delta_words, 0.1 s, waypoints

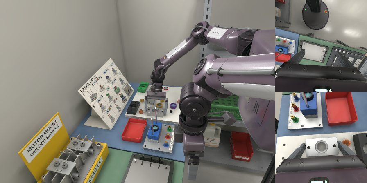R 41 757 897, -14 87 -48, -96 0 27, 110. L 108 479 350, 0 100 0, -12 0 -99, 110. Base. Camera 782, -5 56 83, 100 9 0

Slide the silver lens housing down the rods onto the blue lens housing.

R down 5 tipaway 0 L near 1 tipaway 0 B500500500
